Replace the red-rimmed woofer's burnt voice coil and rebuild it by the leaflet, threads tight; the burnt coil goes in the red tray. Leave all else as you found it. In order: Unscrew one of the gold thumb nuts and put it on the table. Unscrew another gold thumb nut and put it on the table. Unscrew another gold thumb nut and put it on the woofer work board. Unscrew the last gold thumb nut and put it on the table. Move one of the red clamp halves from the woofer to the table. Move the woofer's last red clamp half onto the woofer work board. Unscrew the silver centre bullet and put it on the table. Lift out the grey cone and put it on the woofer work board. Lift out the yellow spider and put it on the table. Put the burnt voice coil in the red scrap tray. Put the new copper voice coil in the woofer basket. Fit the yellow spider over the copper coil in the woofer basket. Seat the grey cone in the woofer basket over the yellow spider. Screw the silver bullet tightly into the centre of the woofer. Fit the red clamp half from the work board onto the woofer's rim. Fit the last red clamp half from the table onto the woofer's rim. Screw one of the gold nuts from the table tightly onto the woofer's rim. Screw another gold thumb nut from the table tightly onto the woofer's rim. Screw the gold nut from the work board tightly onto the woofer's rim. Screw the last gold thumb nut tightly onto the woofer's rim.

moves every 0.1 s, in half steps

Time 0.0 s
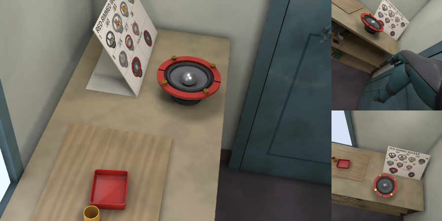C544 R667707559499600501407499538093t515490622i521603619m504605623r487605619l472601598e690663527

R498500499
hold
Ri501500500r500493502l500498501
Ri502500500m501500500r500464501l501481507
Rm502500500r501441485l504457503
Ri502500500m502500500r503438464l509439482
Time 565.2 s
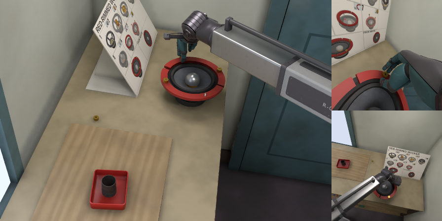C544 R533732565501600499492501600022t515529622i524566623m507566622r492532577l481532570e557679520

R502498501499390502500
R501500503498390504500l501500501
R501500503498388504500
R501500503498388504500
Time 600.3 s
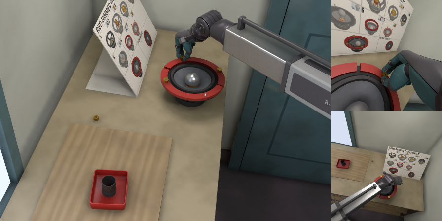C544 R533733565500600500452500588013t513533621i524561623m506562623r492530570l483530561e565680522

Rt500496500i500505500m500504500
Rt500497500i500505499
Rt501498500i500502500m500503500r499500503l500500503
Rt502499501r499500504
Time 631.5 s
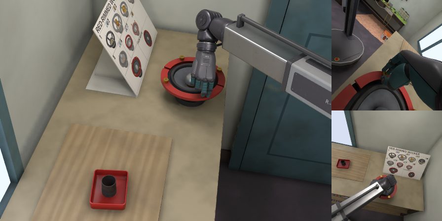C544 R551733518500600500490500400008t515536621i523560622m506559622r492531575l483531567e564680526

R500498500500544500500t502519492r500499496l502500496
R499498497503588499500m500492497r500499496l501499496
R499498497502606501500i499490497r500499496
R499498497502610501500r500499496l501499496
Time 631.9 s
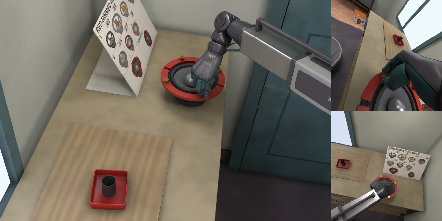C544 R551733518501600500441501419008t515536621i523560622m506559622r492530572l483530563e578680522

R499498497502612501500r500499496
R499498497502610501500
R499498497502610501500i498492498r500499496l500500498
R499498497502612501500
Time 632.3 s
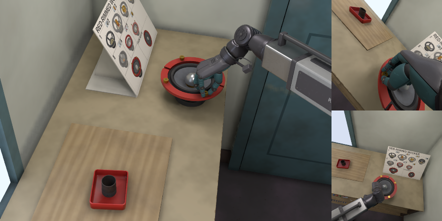C544 R552733518501600499400501500008t514536621i524559622m506559622r492528568l483530559e591679504

R499498497504612502500r500500496
R498498499504610500500t504518492l501501499
R498498499504608500500t504516494i498493498m500493497r499500497
R498498499504604500500t503513495i498494498m500494497l500501499
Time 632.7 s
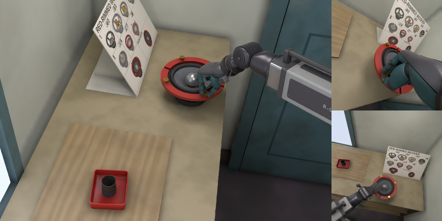C544 R552733518501600499425501566008t514536621i524559622m506559622r492529565l483530557e590679484

R498498499503602499500t503512495r499500497
R496498500503606499500t502513495
R496498503504608497500t502516493i498490497m500492496
R496498503504610497500t502518492i498489497m500491496
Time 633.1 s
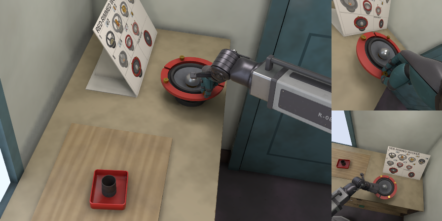C544 R551733517499600498503502600008t515536621i523560622m506559622r492528564l482531556e576679474

R496498503504612497500t503519492
R496498503504610497500
R496498503502612496500
R496500503499612497500
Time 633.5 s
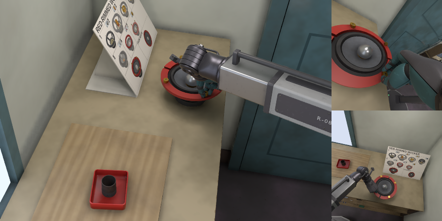C544 R551733517499600500576501565008t515536621i523560622m507559622r492528564l482531556e555680480

R498500504499612497500
R498498504499610497500t502517493i499490498m499492497
R498498504499578497500t501508497i499496499m500496499r500500499
R499498502499534497500t500499500i499500500m500501500r499500500
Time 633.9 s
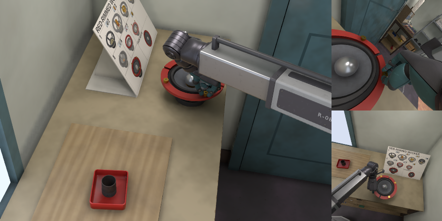C544 R551733518500600500600500505009t514536621i524559622m506560622r492528564l482531556e543680496

Ri499501500r499500500
Ri500501500m500501499r500500499
Rt501500500i500501500r500500499
Rt501499500i500502500m500502500
Rt501496500i500506500m500504500
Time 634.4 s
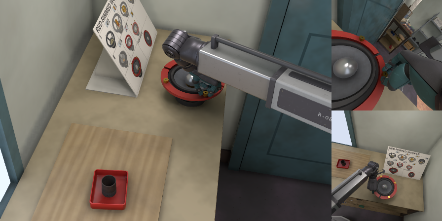C544 R551733518500600500600500504014t515533622i523563623m506562622r492528564l482531556e542680497

Rt501496499i500505499
Rt500497500i500503500m500502500r500500502l500500502
Rt500498500r500501505l501499505
R500500500500468500500m500501501r500501505l500501507
